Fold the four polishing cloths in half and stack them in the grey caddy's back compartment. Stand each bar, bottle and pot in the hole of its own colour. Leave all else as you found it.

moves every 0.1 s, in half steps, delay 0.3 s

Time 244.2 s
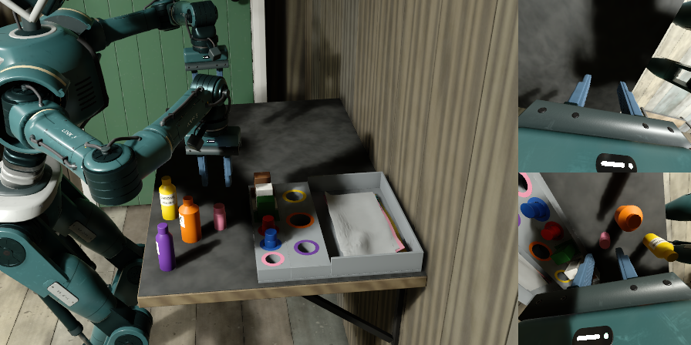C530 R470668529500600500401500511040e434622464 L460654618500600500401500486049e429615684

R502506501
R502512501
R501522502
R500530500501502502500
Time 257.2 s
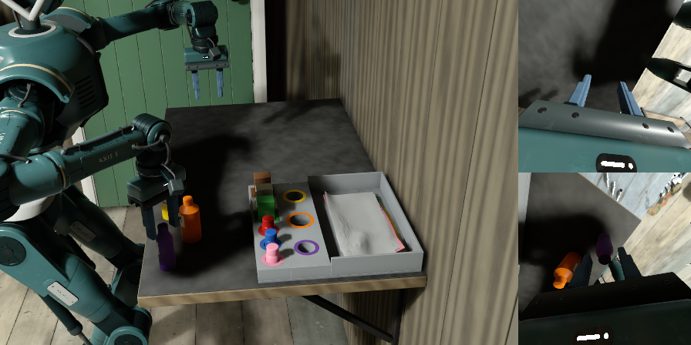C530 R445676495500600499434499425048e391617443 L460654618500600500401500486049e428615684

R500524500
R500516500
hold
hold
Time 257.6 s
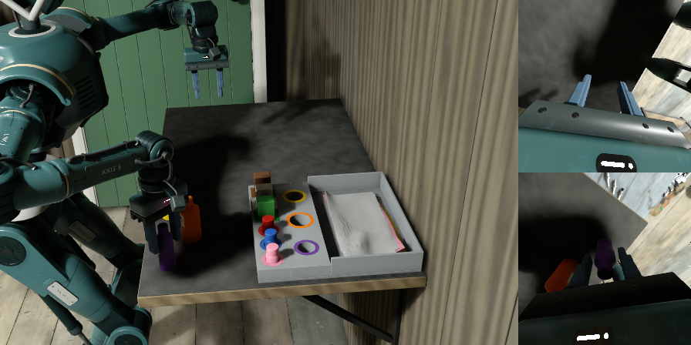C530 R445684495500600499434499425048e392618443 L460654618500600500401500486049e428615684

hold
R500500500502500499495
hold
R500500500500500500495
hold
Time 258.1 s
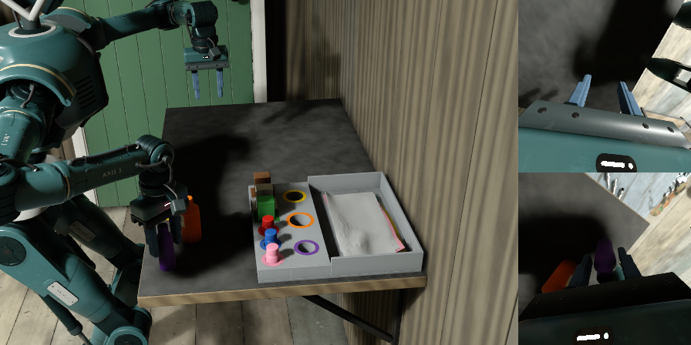C530 R445686495500600499434499425048e392618443 L460654618500600500401500486049e428615684

R501500502500500500495
hold
R500500500500500500495
hold
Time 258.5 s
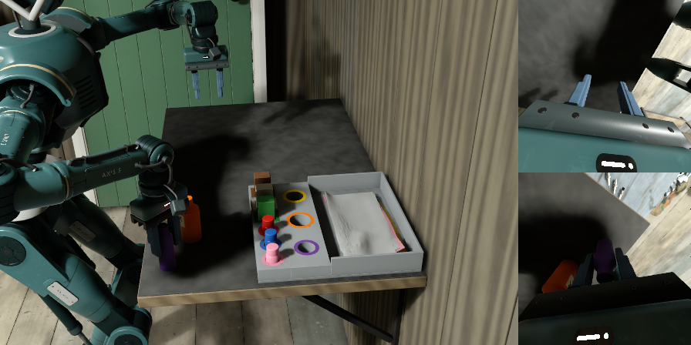C530 R445686495500600500434500425038e392618443 L460654618500600500401500486049e428615684

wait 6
R500494500
R500486500
R500474500
R500464500
R500452500
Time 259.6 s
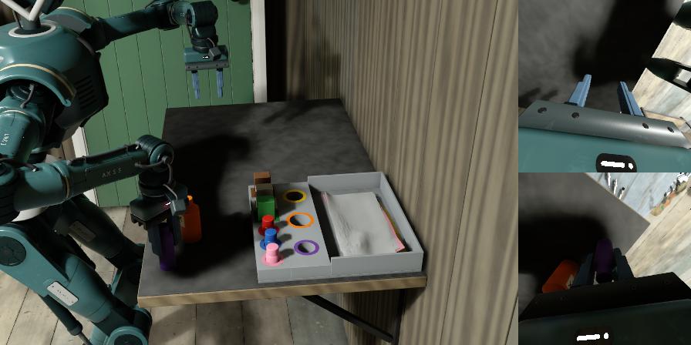C530 R445685495500600500434500425034e392618443 L460654618500600500401500486049e428615684

R500446500499498502500
R504446499
R510450499
R525462500
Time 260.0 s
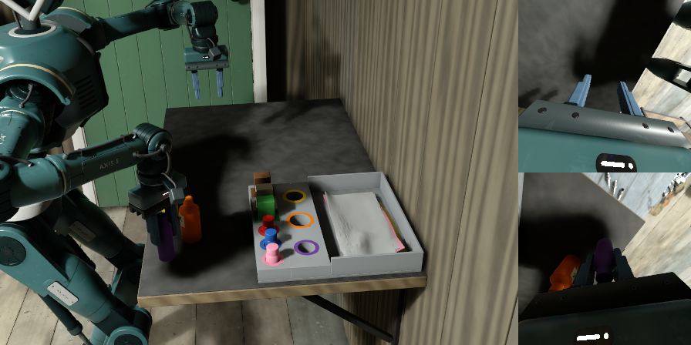C530 R445678495500600500434500425034e391617443 L460654618500600500401500486049e428615684

R540474502
R554486502
R565494502e555506512 Le498500501
R571498502e557504514
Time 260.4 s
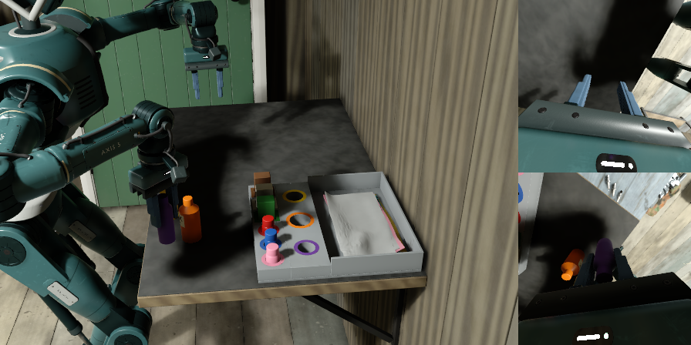C530 R448667495499600499434499425034e394617444 L460654618500600500401500486049e428615684

R573500502e558506518
R571500502e555506519
R573498502e553504521
R571498502e552504524
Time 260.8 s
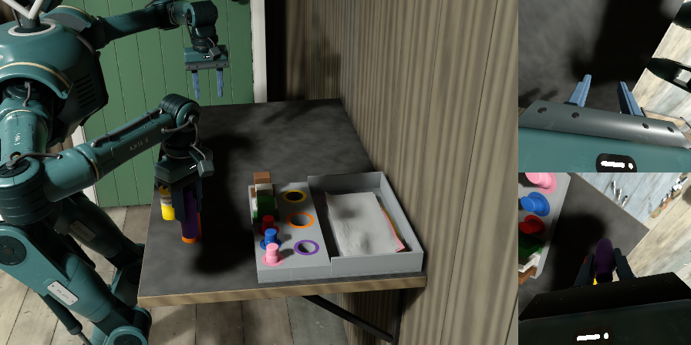C530 R461666496498600499434499425034e405619447 L460654618500600500401500486049e428615684

R571500502
R573500502
R573500502
R573500502
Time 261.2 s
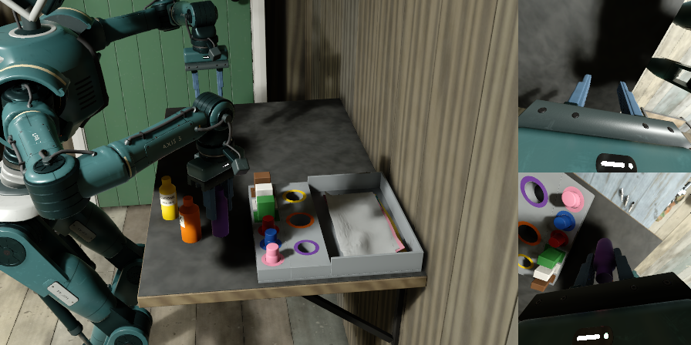C530 R476666496498600499434498425034e417620451 L460654618500600500401500486049e429615684

R571498502
R571498502
R573500502
R571502504
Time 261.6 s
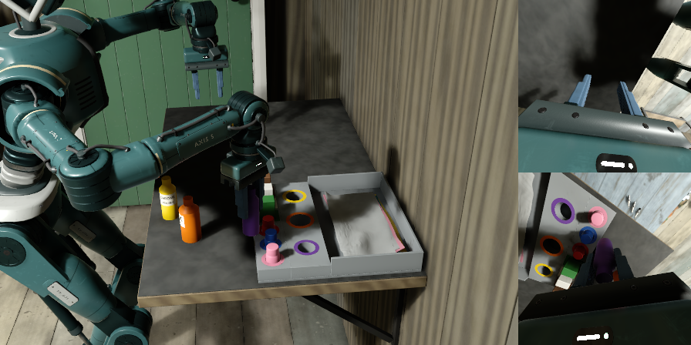C530 R491666497498600499434498425034e428621459 L460654618500600500401500486049e429615684

R569502503
R560508501
R548516500
R531524500
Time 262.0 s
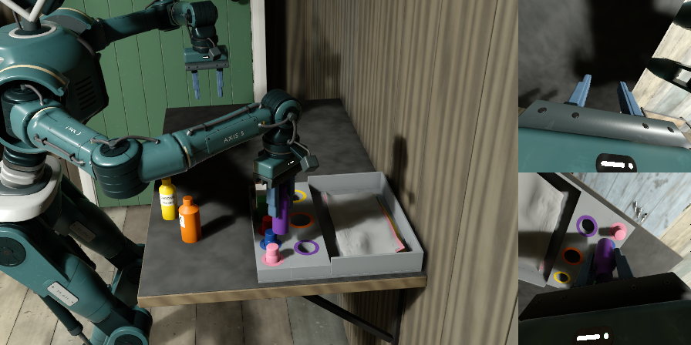C530 R506666497498600499434498425034e438621468 L460654618500600500401500486049e429615684

R519526501
R508522500
R502516499
R500508500
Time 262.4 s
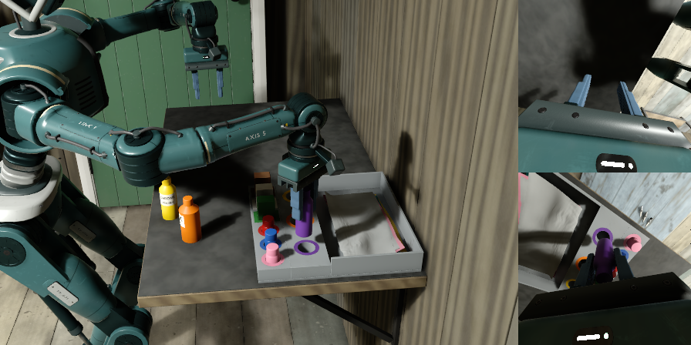C530 R516669498498600499434498425034e445621477 L460654618500600500401500486049e429615684

R500502500
hold
hold
R500500500
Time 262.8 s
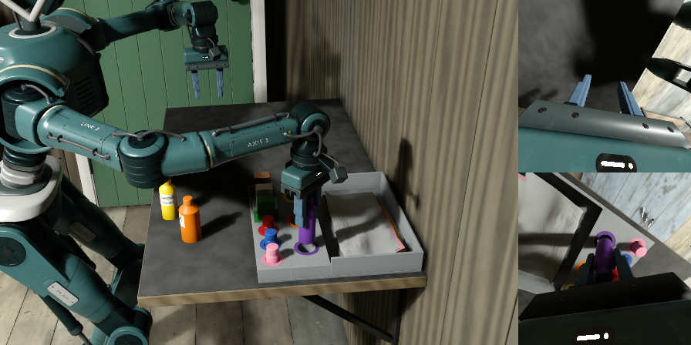C530 R517673497499600499434498425034e446623478 L460654618500600500401500486049e429615684

R500504500
R499506498
R499508498501500498500
R499506498
R500506500
R500508500
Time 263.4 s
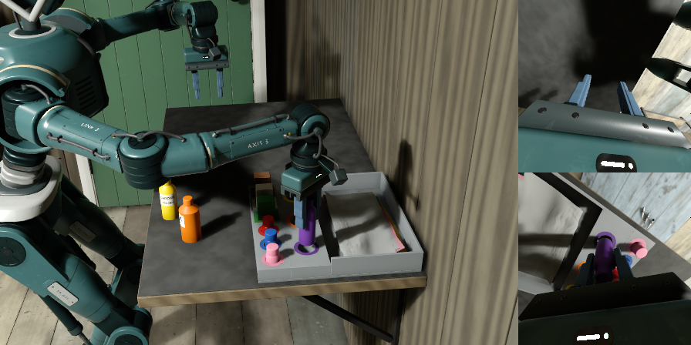C530 R517674497499600499434498425034e446623478 L460654618500600500401500486049e429615684

R500510500
R500508500
R500508500
R500510500
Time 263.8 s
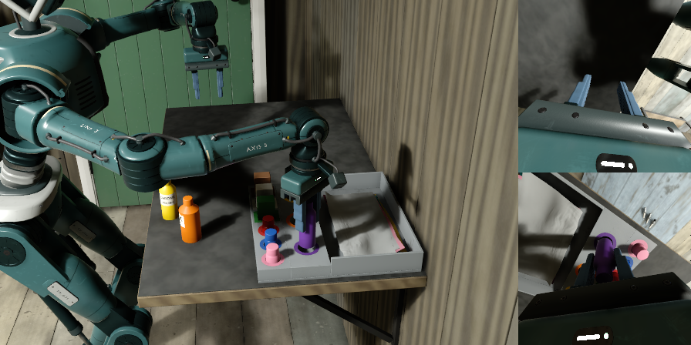C530 R517675497500600499434499425034e445624477 L460654618500600500401500486049e429615684

R500510500
R500510500
R500510500
R500510500
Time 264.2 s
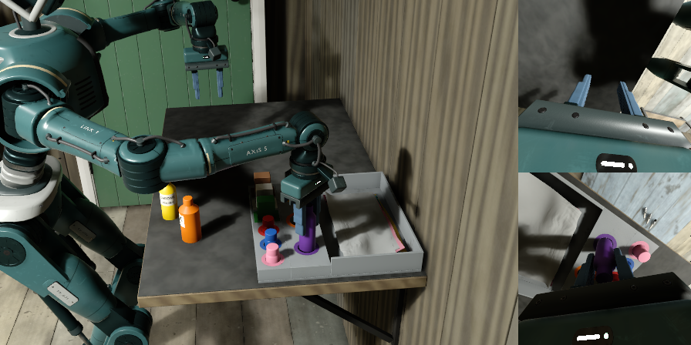C530 R517677497500600499434499425034e445625477 L460654618500600500401500486049e429615684

R500510500
R500510500e500498500
R500510500e500498500
R500510500e500500500
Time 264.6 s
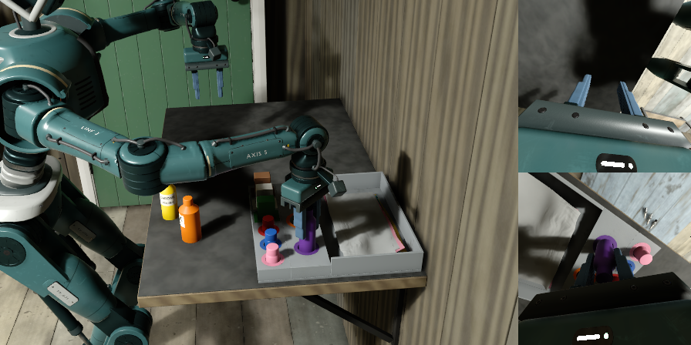C530 R517680497500600499434499425034e445626477 L460654618500600500401500486049e429615684

R500512500
R500508500
R500506500
R500506500
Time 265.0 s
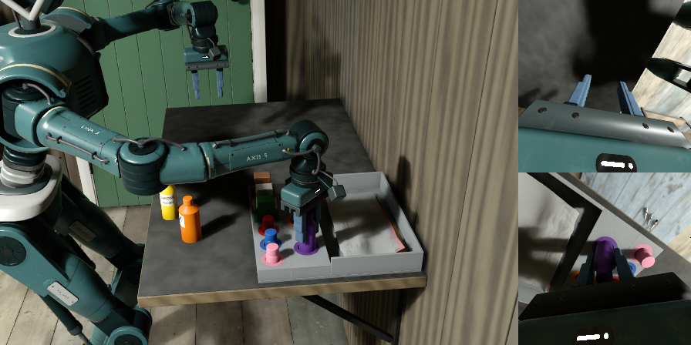C530 R517682497500600499434499425034e445626477 L460654618500600500401500486049e429615684

R500506500
R500506500
R500506500
R500506500
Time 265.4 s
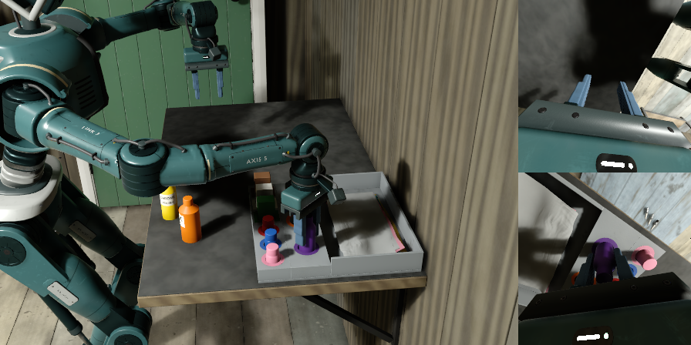C530 R517684497500600499434499425034e445627477 L460654618500600500401500486049e429615684

R500508500
R500500500
hold
hold
hold
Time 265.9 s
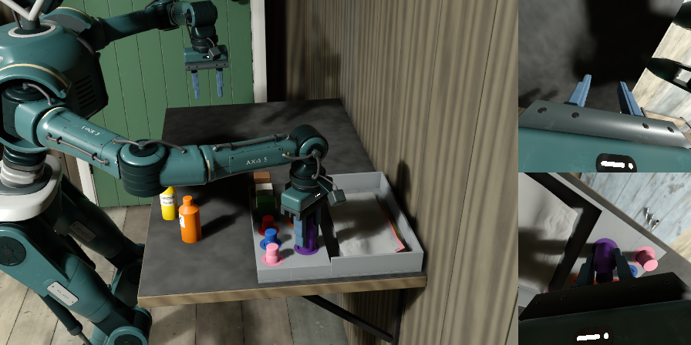C530 R517684497500600499434499425034e445627477 L460654618500600500401500486049e429615684

hold
hold
R500500500500500500512
hold
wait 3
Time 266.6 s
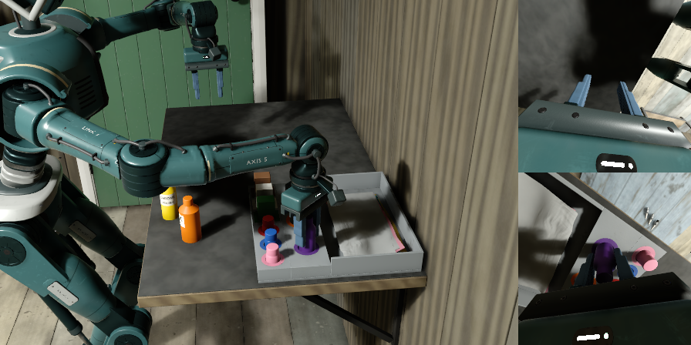C530 R517684497500600499434499425039e445627477 L460654618500600500401500486049e429615684

hold
R500494500
R500488500
R500474500
R500464500
R500454500
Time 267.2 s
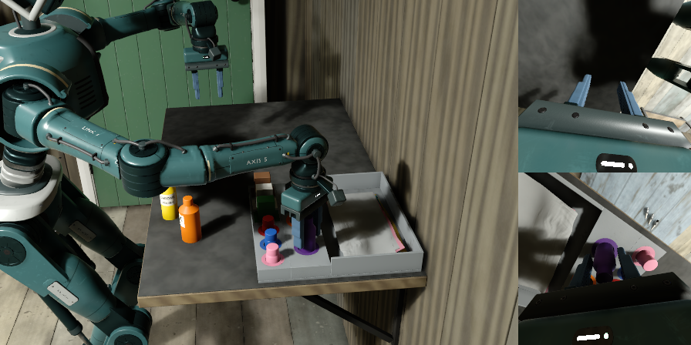C530 R517684497500600499434499424046e445627477 L460654618500600500401500486049e429615684

R498448501499500502500
R498444501
R497446503
R485454506
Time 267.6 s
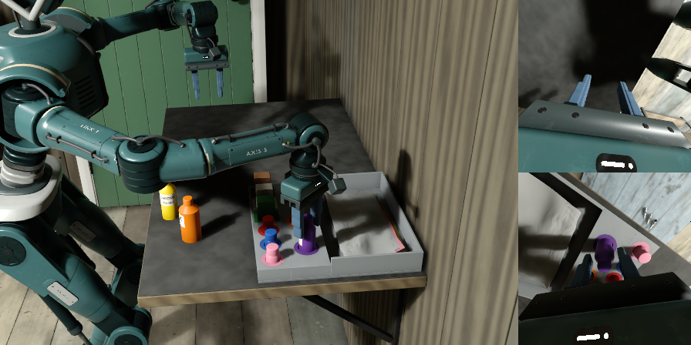C530 R517677497500600499434500425046e445624477 L460654618500600500401500486049e429615684

R471464510500500500503
R453476517
R438488523501500502504
R427498528e459500455
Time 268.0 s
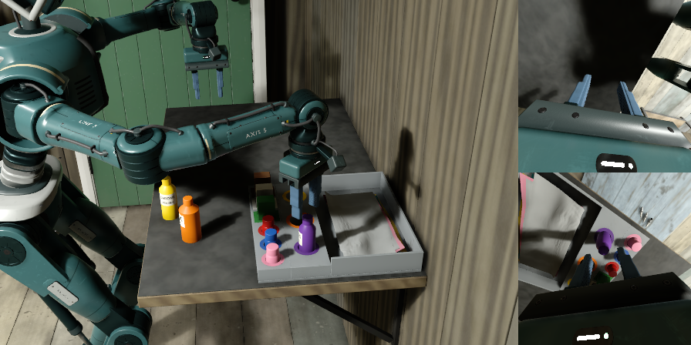C530 R516665498499600499434499425046e445620476 L460654618500600500401500486049e429615684

R421502529
R417504532500502500500
R416504533500502500503
R416504533501500502500
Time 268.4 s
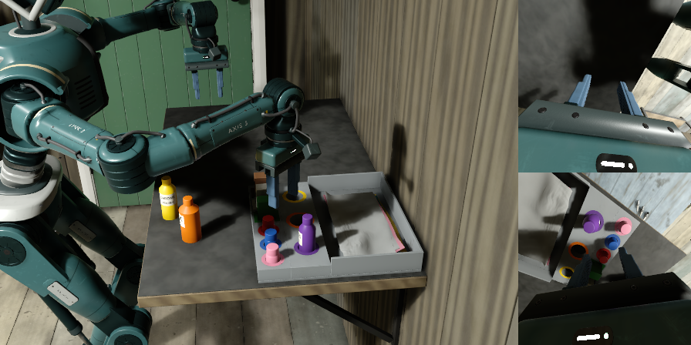C530 R504662502499600499434498425050e438620468 L460654618500600500401500486049e429615684

R417504530
R417504532
R416506533501500502504
R417506532
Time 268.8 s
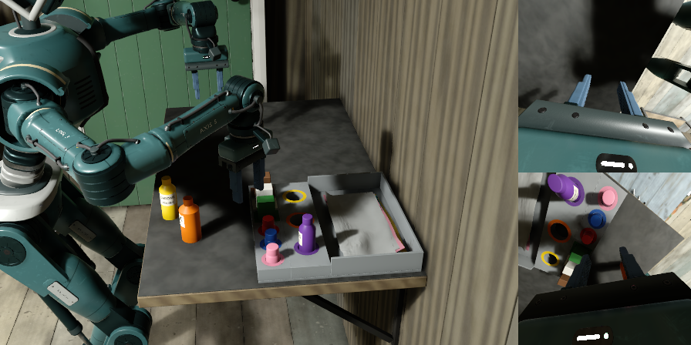C530 R486663509500600498434499425053e430621461 L460654618500600500401500486049e429615684

R417504532
R427502528
R438504523
R457504516e493494496
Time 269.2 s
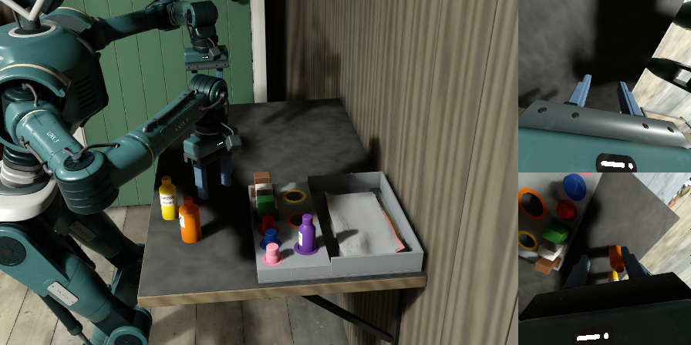C530 R469663515499600498434498425057e425621456 L460654618500600500401500486049e429615684

R474502511
R487500505
hold
hold
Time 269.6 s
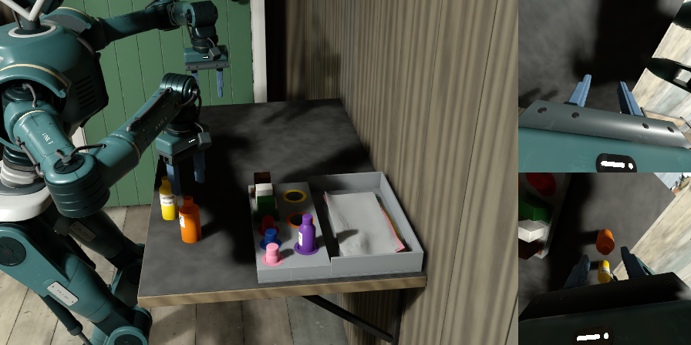C530 R456664520499600499434499425057e422621454 L460654618500600500401500486049e429615684

hold
R502504499
R502510499
R502520499
R504528499
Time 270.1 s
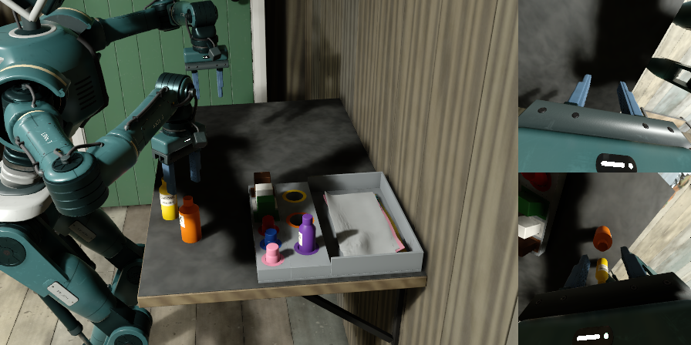C530 R454664520499600499434498425057e422621454 L460654618500600500401500486049e429615684

R504536499502500499500
R504540499
R502540499
R502540499
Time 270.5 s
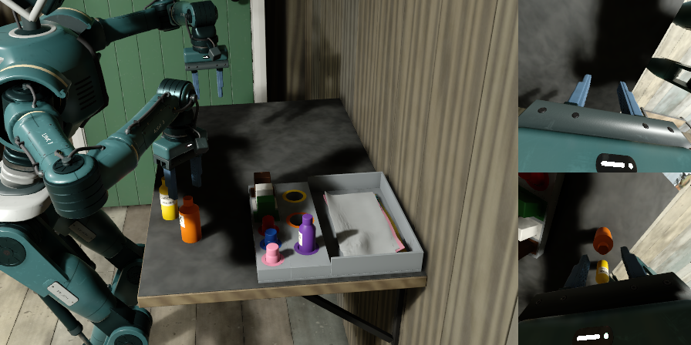C530 R455668520499600499434498425057e421622454 L460654618500600500401500486049e429615684

R502540499
R500538500
R501534502
R500528500
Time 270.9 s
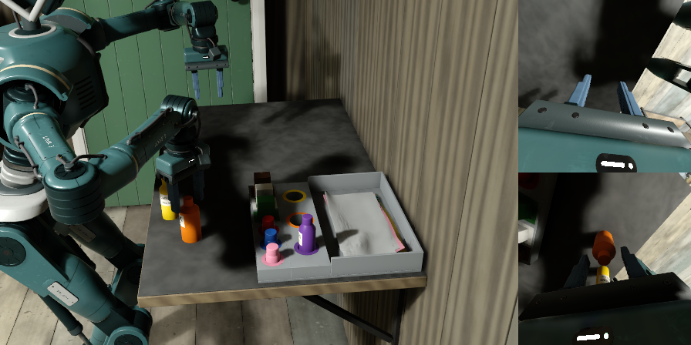C530 R455677520499600500434499425057e420625454 L460654618500600500401500486049e429615684

R500520500
R500512500
hold
hold
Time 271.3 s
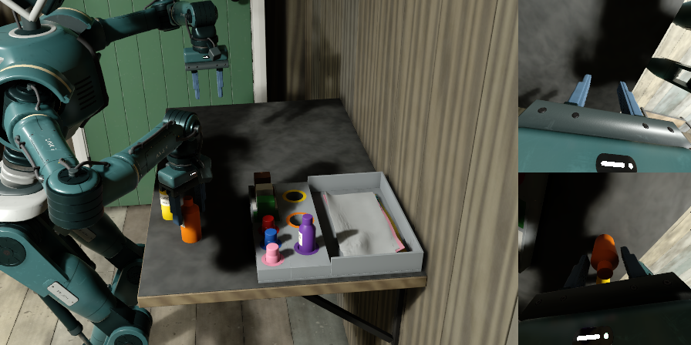C530 R455684520499600500434499425057e420627454 L460654618500600500401500486049e429615684

hold
R500500500500502500495
hold
hold
hold
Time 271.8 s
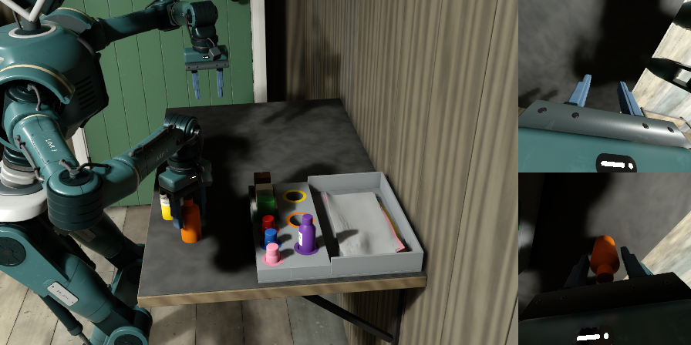C530 R455686520499600500434499425057e420628454 L460654618500600500401500486049e429615684

hold
hold
R500500500500500500495
hold
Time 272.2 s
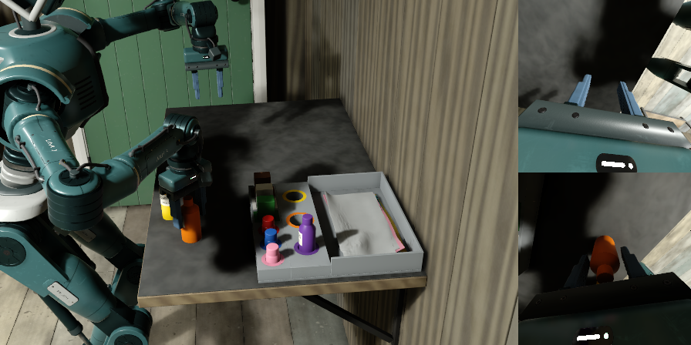C530 R455686520499600500433499425055e420628454 L460654618500600500401500486049e429615684

R500500500500500500495
hold
R500500500500500500495
hold
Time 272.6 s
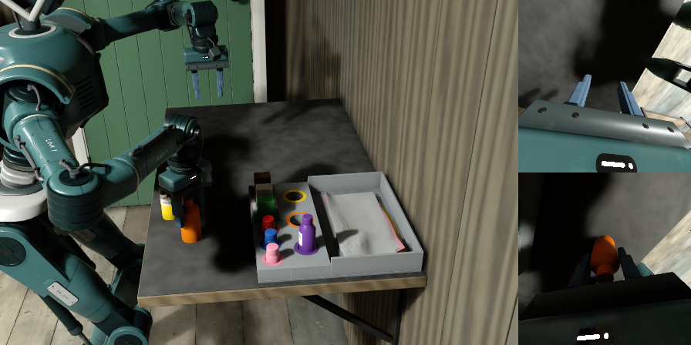C530 R455686520499600500433499425044e420628454 L460654618500600500401500486049e429615684

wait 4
R500494500
R500484500
R500470500
R500460500
R500450500
R499444498499498498500
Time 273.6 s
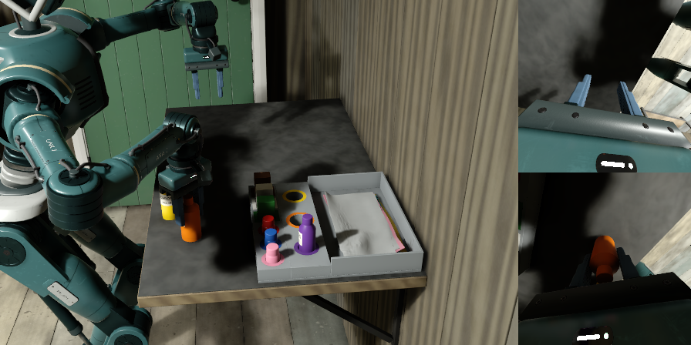C530 R455684520499600500433499425044e420627454 L460654618500600500401500486049e429615684

R499442498
R504444499e507480502
R515450502e514480507
R530462503
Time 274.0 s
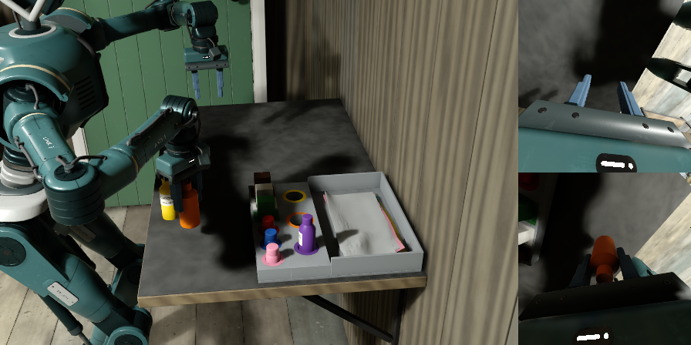C530 R455674520500600500434500425044e420624454 L460654618500600500401500486049e429615684

R546478500
R560486501
R569494503
R573498503
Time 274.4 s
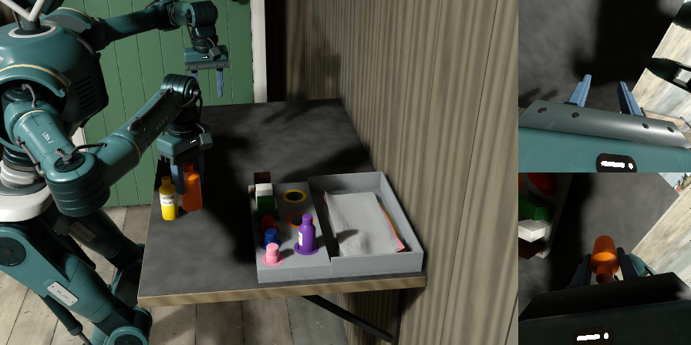C530 R458664520500600500434499425044e423621455 L460654618500600500401500486049e429615684

R575500503
R573500503
R575498503
R575498503
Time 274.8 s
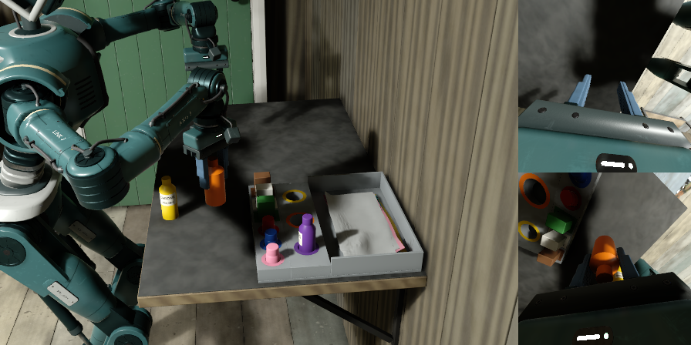C530 R472662521499600500434499425044e430621460 L460654618500600500401500486049e429615684

R575498501e534494536
R575500501e532492537
R575500503e533488541
R575500503
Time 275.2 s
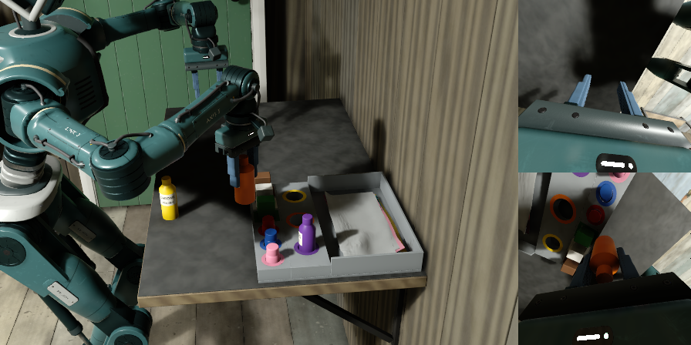C530 R488662522499600500434499425044e438622468 L460654618500600500401500486049e429615684

R571500504
R565508502
R550518501
R535528501
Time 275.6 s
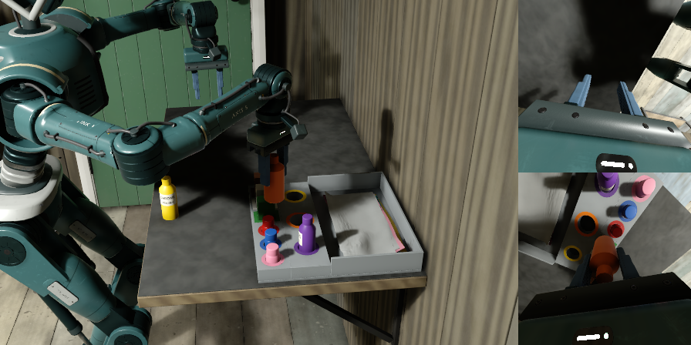C530 R503662522499600499434499425044e445620477 L460654618500600500401500486049e429615684

R519534501
R508536500
R502528501
R500520500
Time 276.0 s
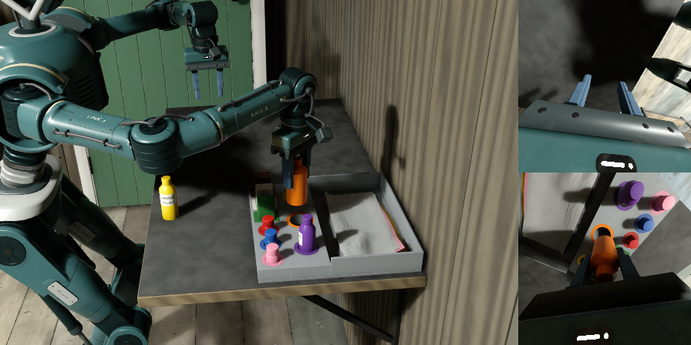C530 R514666523499600499434499425044e450620485 L460654618500600500401500486049e429615684

hold
hold
hold
hold
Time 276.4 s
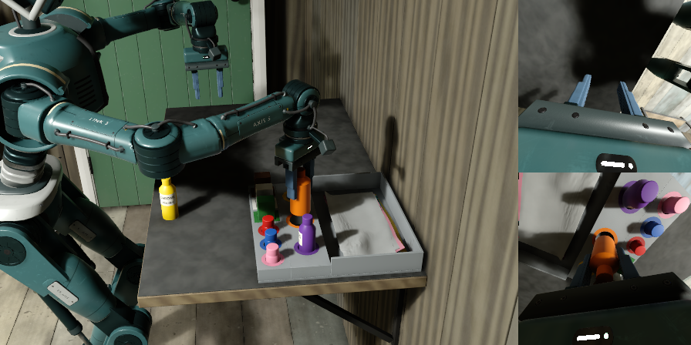C530 R515672523500600499434499425044e450623486 L460654618500600500401500486049e429615684

R500500500
R500504500
R502508499
R502508499
R500508500
R500510500
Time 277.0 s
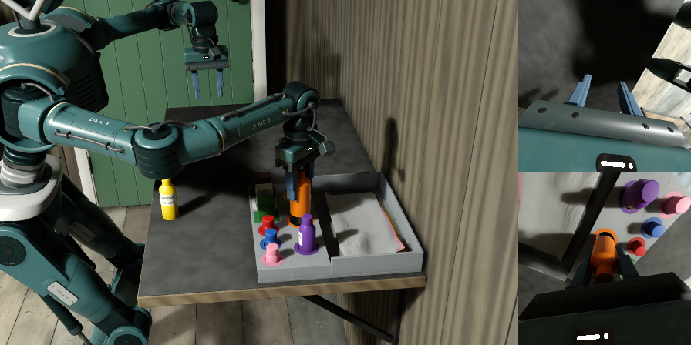C530 R515672523500600499434499425044e450623486 L460654618500600500401500486049e429615684

R500510500
R500510500
R500508500
R500508500
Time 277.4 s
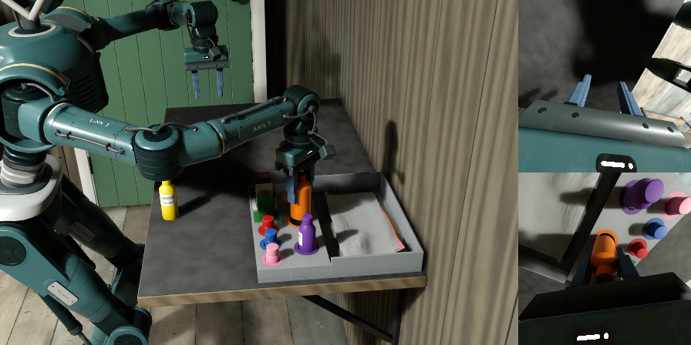C530 R515674522500600499434499425044e450624486 L460654618500600500401500486049e429615684

R500510500
R500510500
R500510500
R500510500
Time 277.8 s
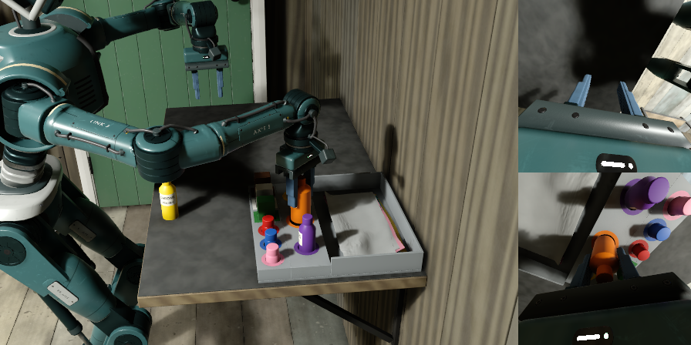C530 R515676522500600499434499425044e450625486 L460654618500600500401500486049e429615684

R500510500
R500510500
R500510500
R500510500
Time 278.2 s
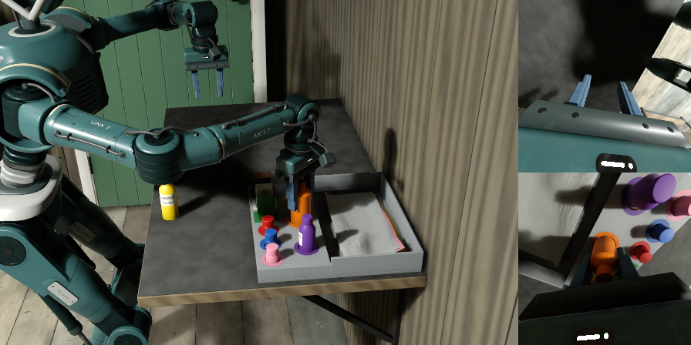C530 R515679522500600499434499425044e450626486 L460654618500600500401500486049e429615684

R500508500
R500508500
R500510500
R500510500
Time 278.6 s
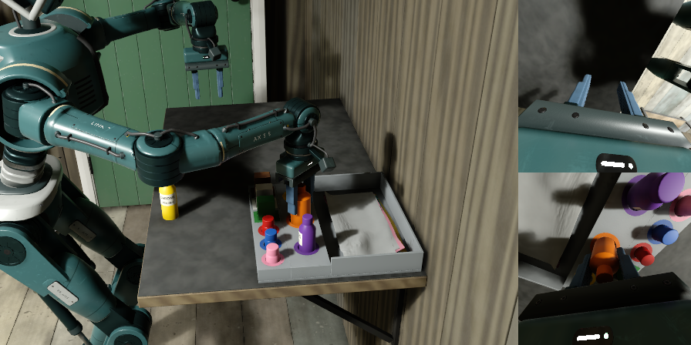C530 R515681522500600499434499425044e450627486 L460654618500600500401500486049e429615684

R500508500
R500506500
R500504500
R500504500
